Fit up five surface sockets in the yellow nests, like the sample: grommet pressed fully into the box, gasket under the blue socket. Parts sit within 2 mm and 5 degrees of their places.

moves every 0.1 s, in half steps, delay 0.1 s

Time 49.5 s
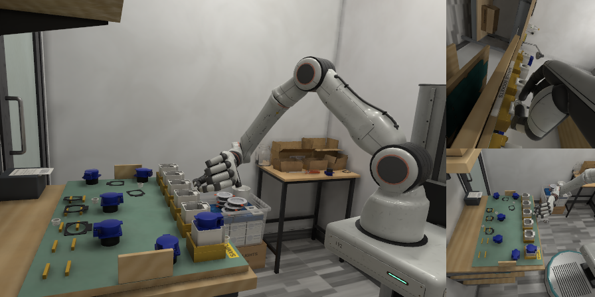C510 R484576485416529454544486411003t524549654i526582657m509564589r486560580l469559572e570484492

hold
hold
R496496496
R490494494500500498500
R488496494
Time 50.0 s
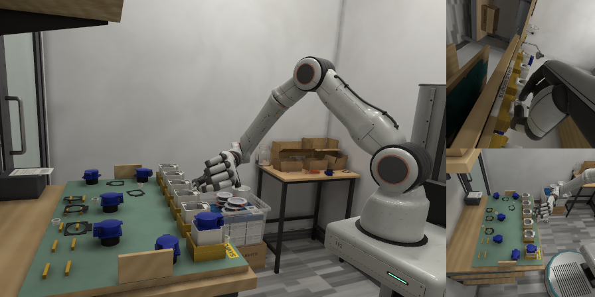C510 R483576485416529454544486411004t525548656i526581656m509564589r485561579l469559572e570484492

R492498496
R496496498t501507497i501495498
R496494500500500502500
R498498498496508512500
R502504496493516520500
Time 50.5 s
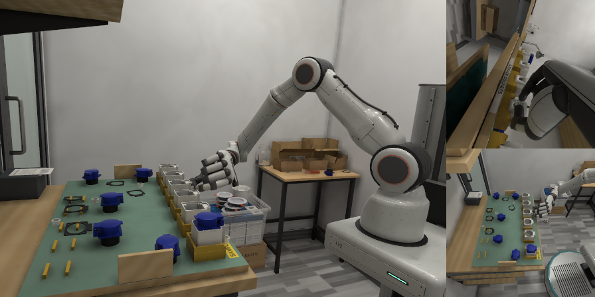C510 R481575485416528454544486411003t525548655i526582657m509564589r485561579l469559572e569484491

R502506494493518522500
R500504492495514520500
R500504494496508512500
hold
hold
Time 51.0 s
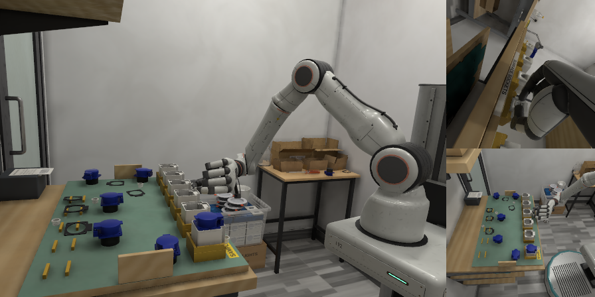C510 R480576484408512463535487407003t525548655i526582657m509564589r485561579l469559572e569485493

hold
R498500496500502502500
R494502494498504504500
R494502494
R496500496
hold
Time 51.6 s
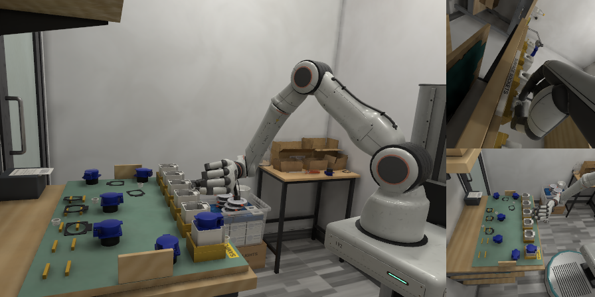C510 R479576484407510465534486407003t525548655i526582657m509564589r485561579l469559572e569486493

hold
R500500496t500503499i500497499
R502500498t500500501i500499500l500500501
Rt500499500i500501500l500500501
Rt500498500i500502500l501500500
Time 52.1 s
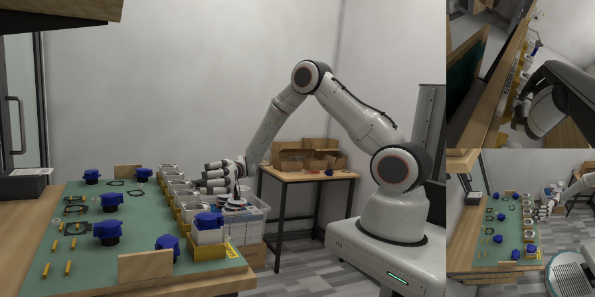C510 R479576484407510465534486407004t524548656i526582657m509564589r485561579l468559573e569486493

Ri500503500l501500500
Rm500499505r500499502l500499502
Rl500499502
Rr500499502l501499502
Rr500499502
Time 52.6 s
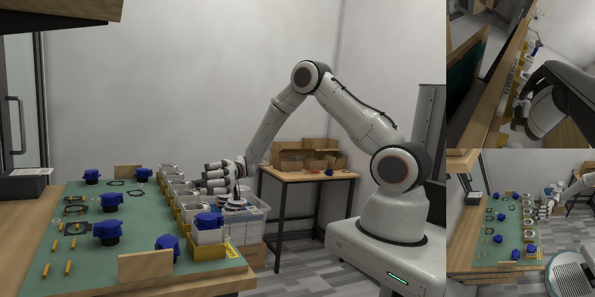C510 R479576483407510465534487407006t524546655i526585657m509563594r485559582l468558575e569486493

Ri500501500l501499501
Rr500500501
Rt500501500m500499504r500499503l500500502
Rt500501499m500499507r500499506l500500502
R502498498m500499508r500499506l500500502
R510498502m500499505r500499506l501500502
R518496505502498502500t500498500i499503499m500500503r500500503l501500502
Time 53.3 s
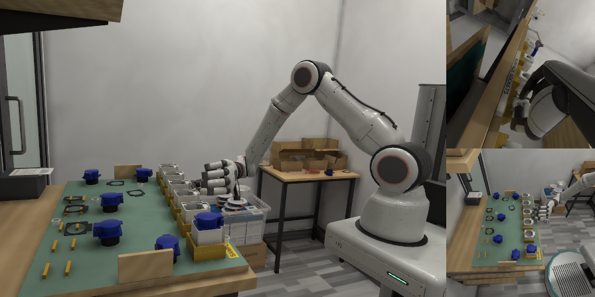C510 R479576483407510465534487407005t524547655i526586657m509562602r486557589l469557578e569486493

R516490506510490502500t500497500m500500503r500500503l501500502
R506484506520480501500r500500502l500500502
R496478504538462505500i500501500r500500502l500500502
R490474504552446508500l500500502
R486474504558438512500l501500502
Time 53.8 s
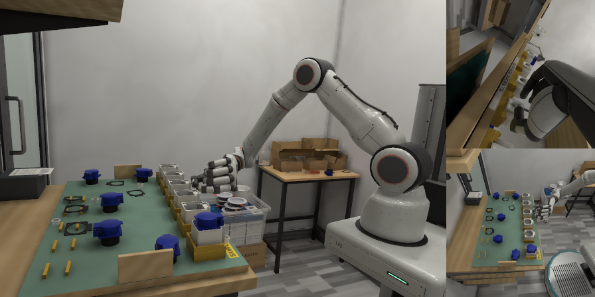C510 R482574484413514452548502412010t524544654i525589656m509562605r486557593l469557581e570484492

R484474502558438514500l501499502
R480474501557438516500
R478472499557436518500
R478474497555436520500l501499501
R478472495553434522500
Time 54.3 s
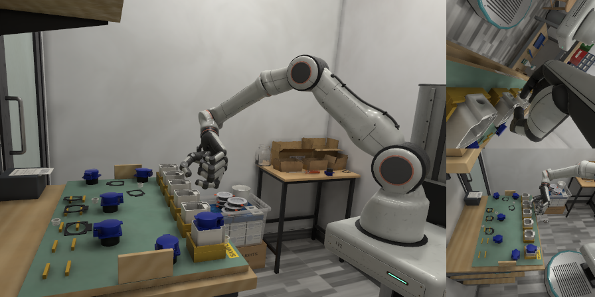C510 R479568484451541423582550474010t524544654i525589656m509562605r486557594l470556584e561483481

R478470491553434522500
R476468489551432524500
R478468489549432525500
R480470489549432523500
R478466485551432524500
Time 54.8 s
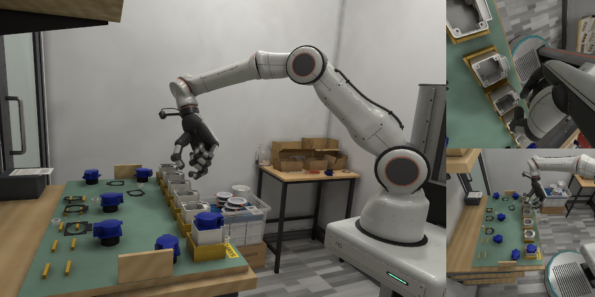C510 R475562483484566427566563542010t524544654i525589656m509562605r486557594l470556584e559478469

R477466483549432525500
R477466481549430523500
R479468481549430523500
R483470480549430523500
R487472482549430523500
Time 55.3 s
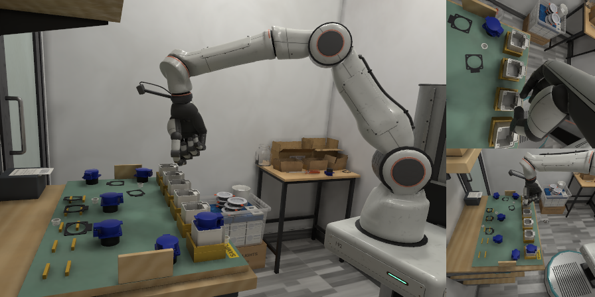C510 R470555481506593464500536593010t524544654i525589656m509562605r486557594l470556584e572464450

R489476482549432523500
R489480480545436521500
R475494471528456513500
R455512463508478504500
R426528450494478494500
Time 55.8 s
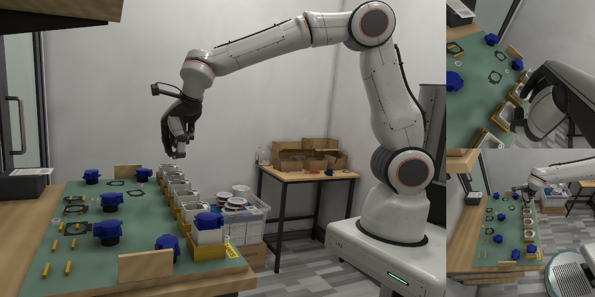C510 R465551478501600500450501587010t524544654i525589656m509562605r486557594l470556584e584457444

R406534439486464486500
R402536435484450484500
R408534441482440489500
R414530443480436497500
R414528443480432503500
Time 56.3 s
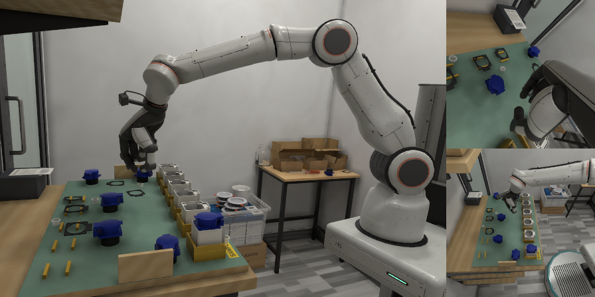C510 R443560462516599493423517562010t524544654i525589656m509562605r486557594l470556584e563470445

R416528441482430509500
R418528442484430516500
R420528444487430522500
R420528442489436526500
R422530442491450526500
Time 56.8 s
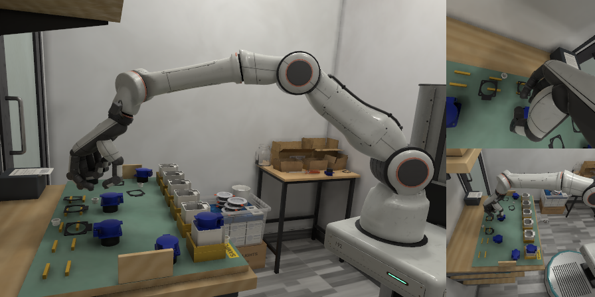C510 R420568446517598492401516499010t524544654i525589656m509562605r486557594l470556584e545488448

R422532442493458524500
R435540452495472518500
R453540465496488510500
R475524483496496506500
R492506494
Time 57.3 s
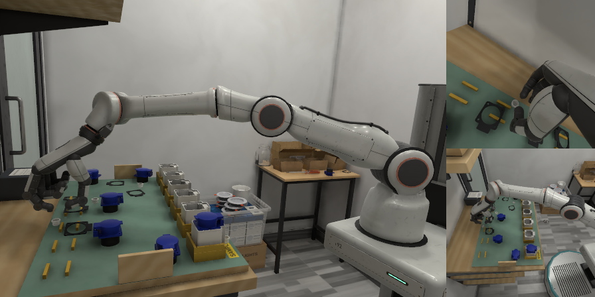C510 R402578433505600492406502466010t524544654i525589656m509562605r486557594l470556584e532515447

R500494500
hold
R502502498
R502516500
R502526500
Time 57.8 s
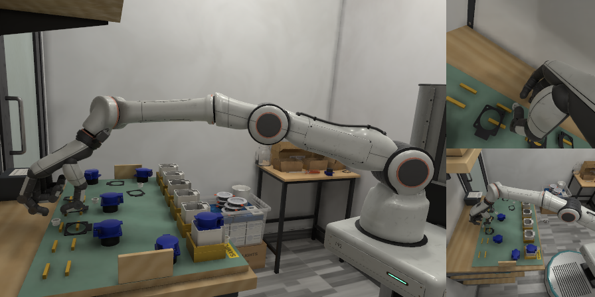C510 R400580432503600491406500466010t524544654i525589656m509562605r486557594l470556584e531517447

R504520500
hold
hold
Rt500503500i500497500
Rt500505500i500495500
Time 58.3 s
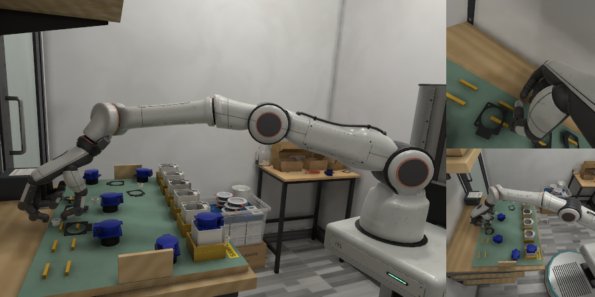C510 R401584432503600491406500466010t524544654i525589656m509562605r486557594l470556584e531517447

hold
Rt500503500i500495500
Rt500502500i501495500
Rt500502500i501495500
Rt500500499i500499499r500500499
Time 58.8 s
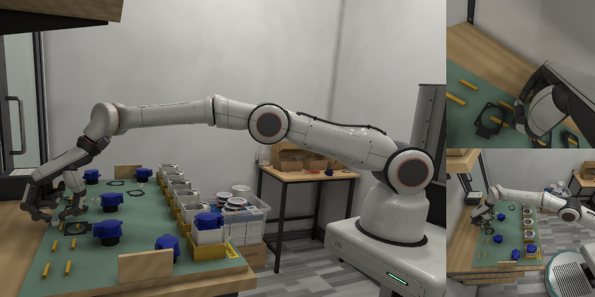C510 R400584432503600491406500466002t524549655i525583657m509562605r486557594l470556584e531517447

Rt500502498i500497498m500500497r500500497l500500498
R502498498t501505497i501495497m500499495r500500496l501500496
Rr500500496
Rt501507497i501494497m500500495r500500496l501501496
Rt501506498m500500495r500500496l501501496
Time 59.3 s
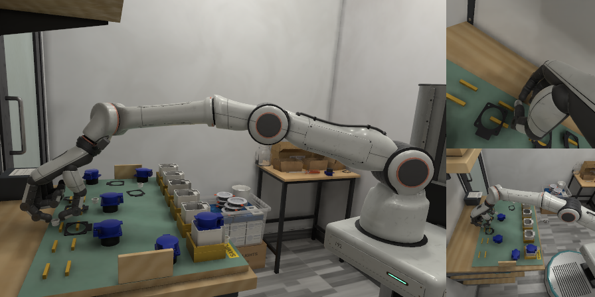C510 R400584432503600491406500466002t525549654i526583657m509561601r486557590l470556581e531517447

Rm500500496r500501496
Rm500500496r500501496l500501497
Rm500500496r500501496l500501497
Rm500500496r500501496l500501497
Rm500501497l500501497
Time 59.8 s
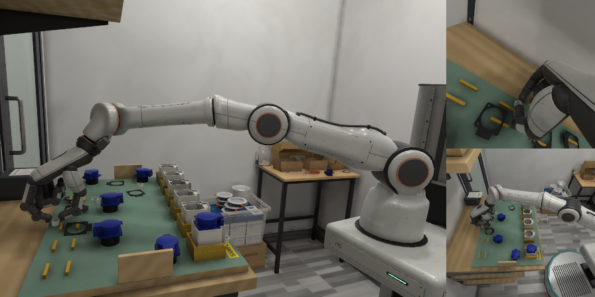C510 R400584432503600491406500466002t525549655i525583657m509561593r486558583l470558575e531517447

R504496500m500502498r499502498
hold
R504496502m500502498r499502498l500501499
hold
hold
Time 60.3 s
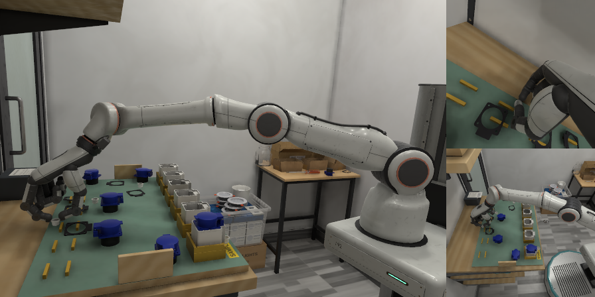C510 R401584432503600491406500466003t525549655i525583657m509564589r486560580l469559572e531517448

R504494498
R504482498
R504470500
R510466502500502500500
R520468505500506496500
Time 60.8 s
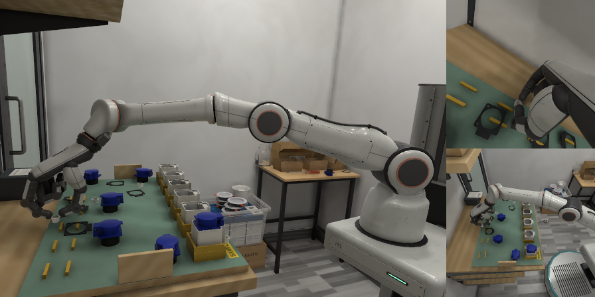C510 R401580432503600491406500466003t525549655i525583657m509564589r486560579l469560572e532514447

R540466513500516490500
R561466522502524484500
R573462526501528482500
R581464528505540478500
R591464531509558474500
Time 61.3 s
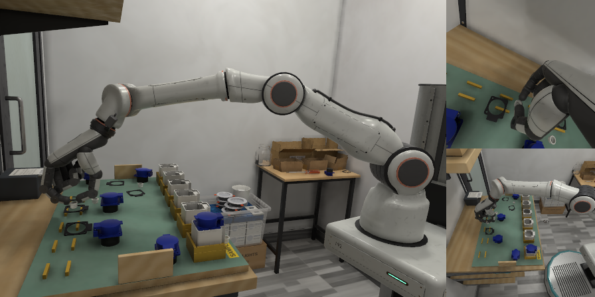C510 R415571437513599489402511486003t525549655i525583657m509564589r486560579l469560572e543491447

R595464531511566474500
R595464531513568480500
R597464531518568487500
R597464529522564495500
R595464527522560501500
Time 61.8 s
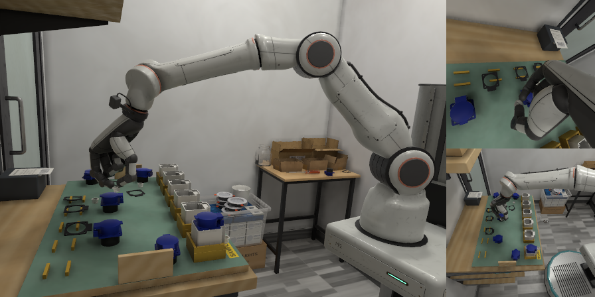C510 R438563445520597486412524542003t525549655i525583657m509564589r486560579l469560572e558473443

R601462529522558507500
R611460533522554513500
R613460533520546515500
R603464531516530512500
R583470528506526504500
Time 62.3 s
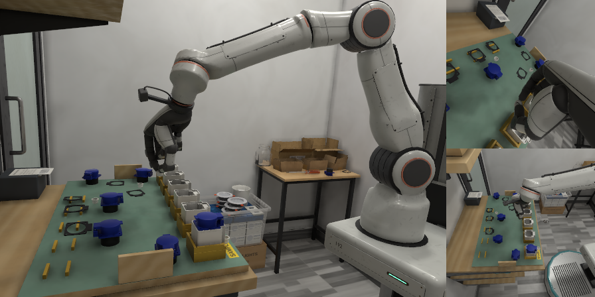C510 R467553455501600497446503584003t525549655i525583657m509564589r486560579l469560572e589455439

R553480522486538490500
R529492517469554481500
R520504515461564475500
R524512515459568473500
R530516515457570475500
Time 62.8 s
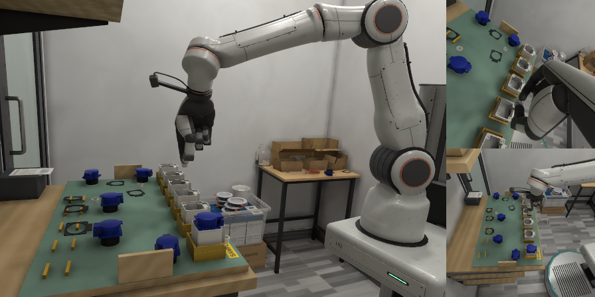C510 R479550460505597475490525596003t525549655i525583657m509564589r486560579l469560572e584458443

R532518515459570475500
R530518515459570475500
R526520513459572475500
R524520511459570475500
R522520509459570475500
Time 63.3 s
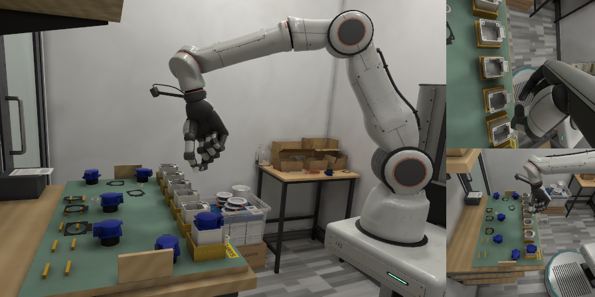C510 R487554461495580440556552565003t525549655i525583657m509564589r486560579l469560572e573463453

R522522507459568475500
R522524505457570475500
R520524505455570475500
R520524503453568475500
R518526501455566477500
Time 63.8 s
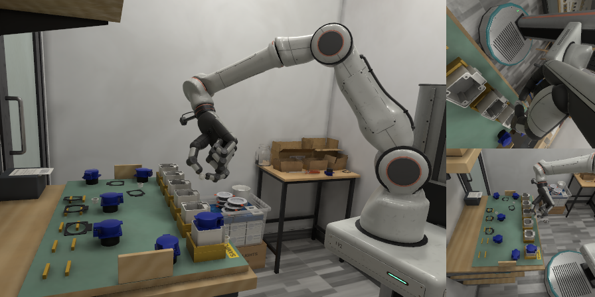C510 R491559462469560427587549503003t525549655i525583657m509564589r486560579l469560572e571467463

R518528499453568477500
R516528500451568477500
R514530498451566479500
R512536496449566482500
R508542494452562485500
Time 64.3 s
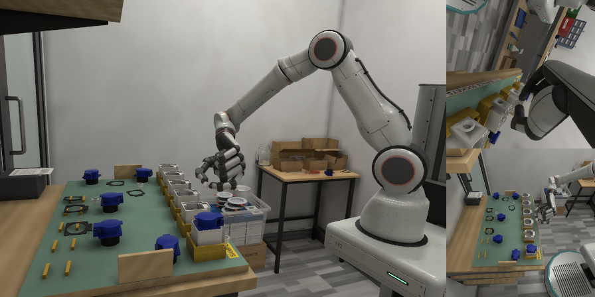C510 R493566462435540435575516435003t525549655i525583657m509564589r486560579l469560572e575469473

R504550496460550489500
R500548496472534493500
R500526498488516498500
hold
R502500500
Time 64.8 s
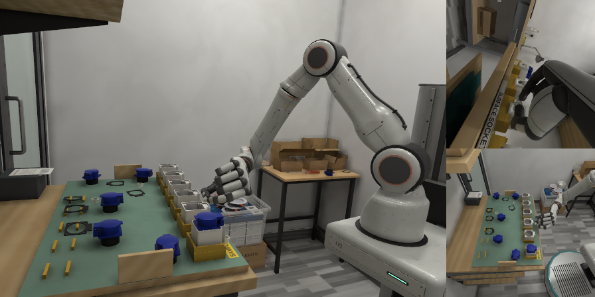C510 R492576462417529453544486412003t525549655i525583657m509564589r486560579l469560572e574473481

hold
R498500498
R492498494
R488500494
R490500494
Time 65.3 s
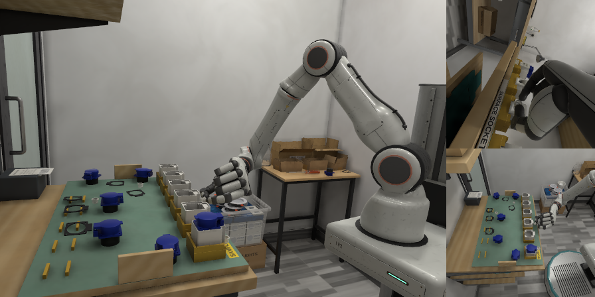C510 R491576461417530453544486411003t525549655i525583657m509564589r486560579l469560572e573473481

R494498496
R496494500
R498494502498504504500
R500500498494510512500
R502506492493516520500
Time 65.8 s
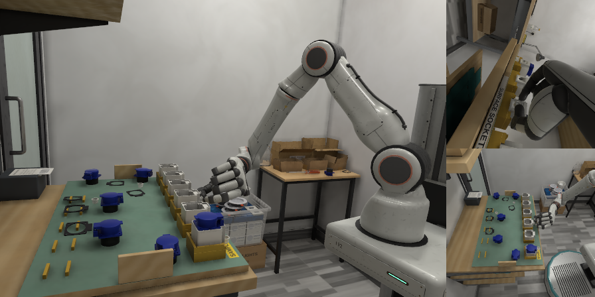C510 R489576461414525456542486410003t525549655i525583657m509564589r486560579l469560572e572474481

R500506492493518522500
R500506494495514518500
hold
hold
hold
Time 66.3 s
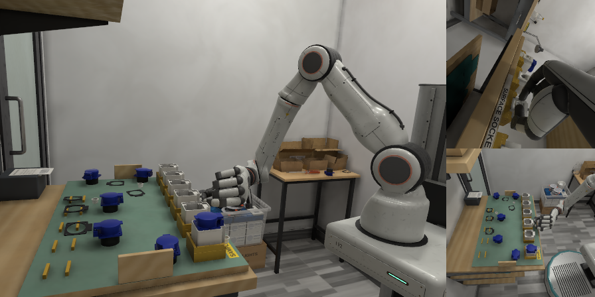C510 R489576461408513463535487407003t525549655i525583657m509564589r486560579l469560572e571476483

hold
R500498498500500502500
hold
R496502496498502504500
R494502494498504504500
R494502496
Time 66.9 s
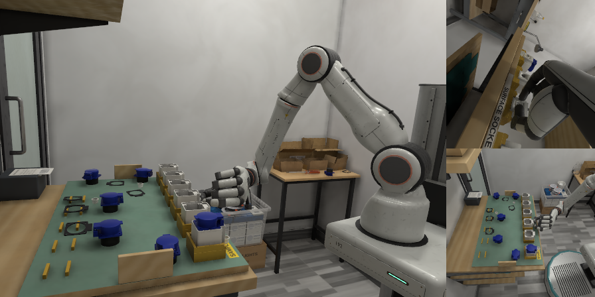C510 R488576460407510464535487407003t525549655i525583657m509564589r486560579l469560572e570477484

R496500496
hold
hold
Rt500505498r500501500
R502500498t500502499i500498499
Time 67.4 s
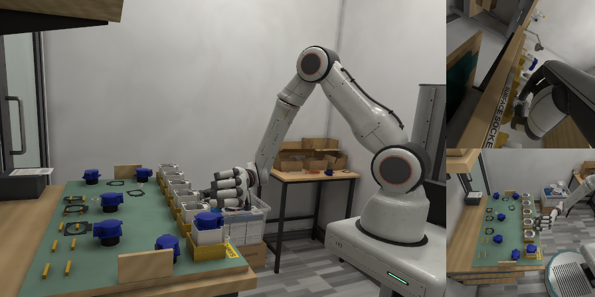C510 R487576460407510465534487407003t524549655i525583657m509564589r486560579l469560572e570477483

Rt500499500i500501500r500499500
Rr500499500
Rt501498500i500502500
Rt500499500i499502500m500499502r500500501l500499501
Ri500502500m500499508r500500505l501498505
Ri500501500m500497510r500499505l502496506
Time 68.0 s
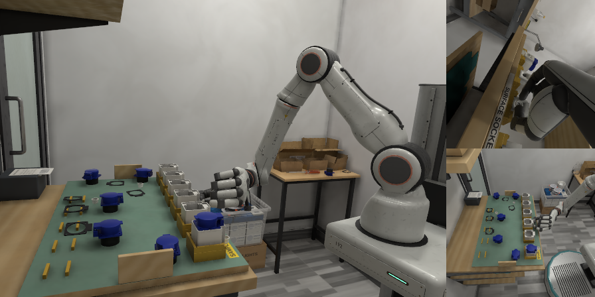C510 R487577460407510465534487407006t525547655i525585657m509563590r486559580l469559573e570477483

Rm499498510r500498510l501498507
R500500500m499500508r500498507l500499504
Rr500499506
Rr500500503l501500502
Rm500500502l501500502
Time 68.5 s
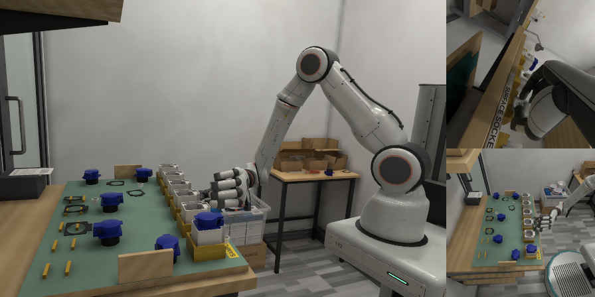C510 R487577460407510465534487407005t524547655i525586657m509562603r486557591l469556580e570478484

Rr500500501l501500502
R506498500r500500501l500500503
R516498504
R520490505t500501499i500498499
R514472504502498502500t500504498i500496498m500500498r500500498l501500498
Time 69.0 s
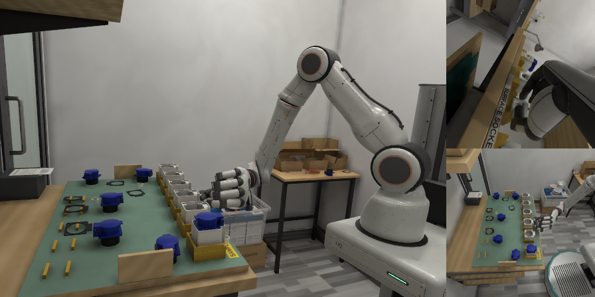C510 R490576461407510465534487407005t524547654i525586657m509561605r486557594l469556584e571477484

R504442500512492508500t500501500i500499500m500500501r499500500l501500500
R498408500527482517500t500502499i500498499m500500499r500500498l500500499
R490400500543470529500t501504499i501496498m500500496r500500496l500500496
R476422495553462538500t500500501i500500501m500501501r500500501l500500501
R460450491555456544500
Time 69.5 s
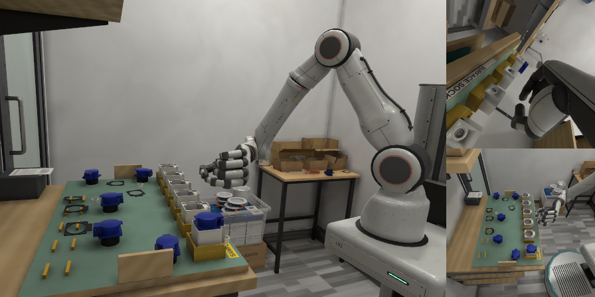C510 R489556460414504449551522417000t525551653i526582655m509561602r486557591l470556582e580466473

R450470488555452546500r500500503
R443486484551452546500
R437492480549452549500
R433496478548450551500
R431496478546450551500
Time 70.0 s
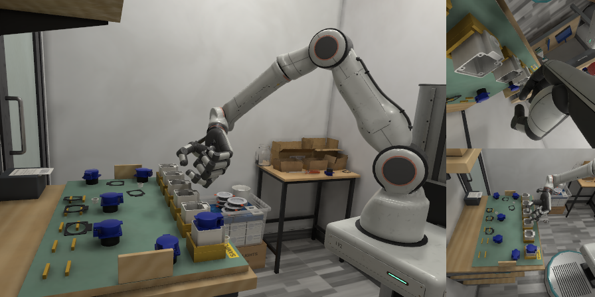C510 R476552455442503419557573462002t524549655i525585657m509562605r486557594l469556585e574468470

R433496478543450549500
R433492476544446551500
R433492474542446551500
R433492472539446549500
R433492470537444547500
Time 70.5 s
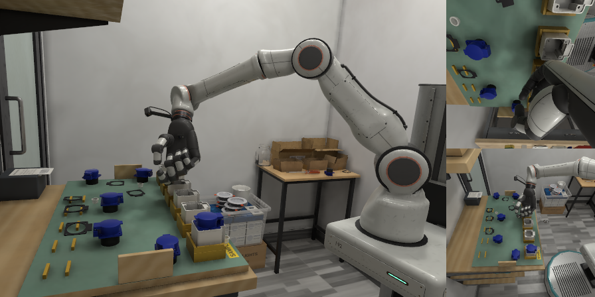C510 R458551447490524404514596523003t524549655i525585657m509562605r486557594l469556585e558477465

R433490470537442547500
R435490468537442547500
R437488466537440547500
R439490466535440545500
R439490464535440545500
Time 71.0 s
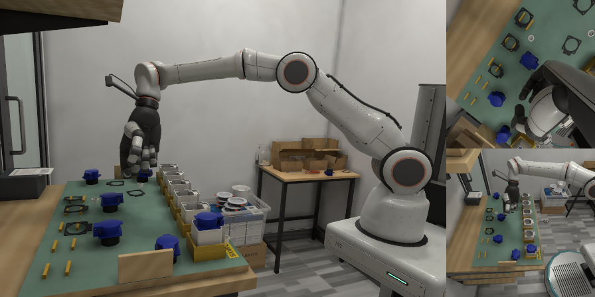C510 R444551441523555420460580544003t524549655i525585657m509562605r486557594l469556585e549485458

R441490462535438545500
R445490462537438543500
R451498463537438543500
R459506465537438543500
R467518469539438543500
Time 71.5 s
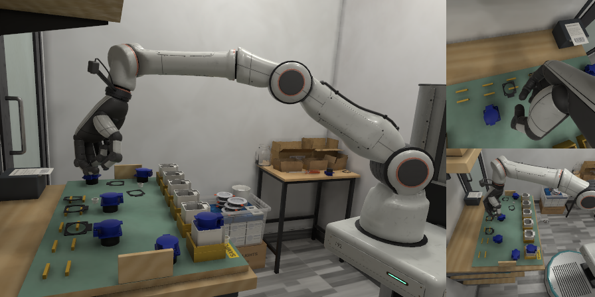C510 R429552433532588464412541524003t524549655i525585657m509562605r486557594l469556585e542492448

R475528473539440543500
R487546476539442541500
R500564484537448537500
R506576490531458531500
R508582494523470525500
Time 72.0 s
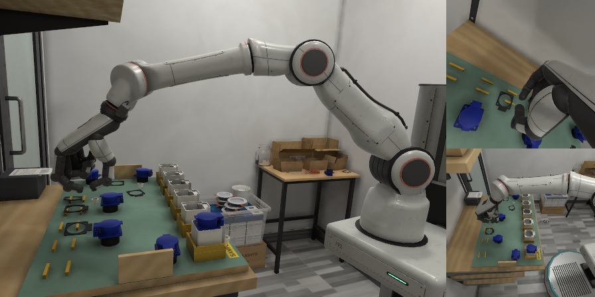C510 R422566430503599513403506476003t524549655i525585657m509562605r486557594l469556585e552479439

R508576498512482516500
R508566500506490508500
R506544502502496504500
R506520502
hold
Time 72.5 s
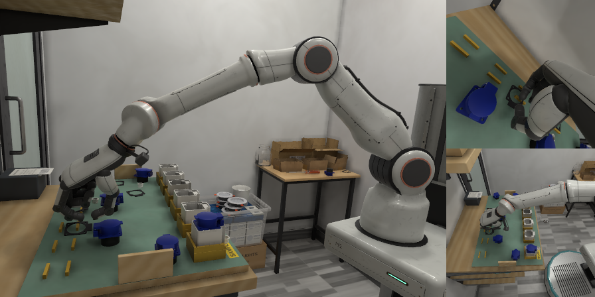C510 R422581429493598520406500466003t524549655i525585657m509562605r486557594l469556585e552479438

hold
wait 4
R502498502
hold
hold
hold
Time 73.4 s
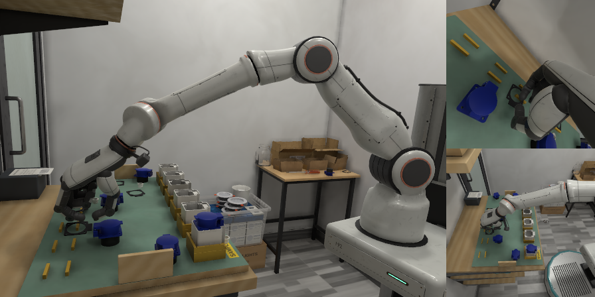C510 R422581430493598519406500467003t524549655i525585657m509562605r486557594l469556585e552479438

R502516500
R502530500500500502500t500503500i500496500
R502524500t500506500i501494500
Ri501494499
R504502500t500504500i501495500
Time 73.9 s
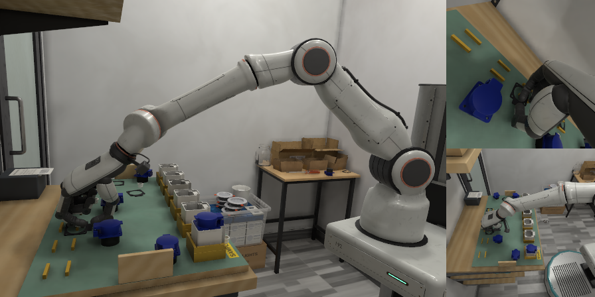C510 R422585430492598519406499467000t525554655i526579657m509562605r486557594l469556585e551480438

Rt500503500i500495500
Rt500503500
Rt500504500
Rt500502499i500498499m500500499r500500499l501500499
Ri500497498m500500496r500500496l501500497
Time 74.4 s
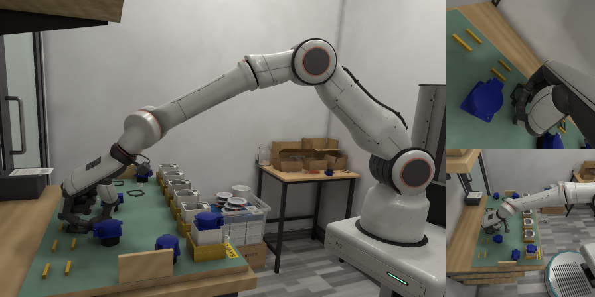C510 R422585430492598519406499467000t524558655i526576657m509562605r486557594l470556584e551480438

Rt500502498m500500495l501500496
Rm500500495r500500496l500500496
Ri500498499
Rt500499500i500501500m499500500r500501499l501500500
Rt500495500i499506500m500500503r500500503l501500502
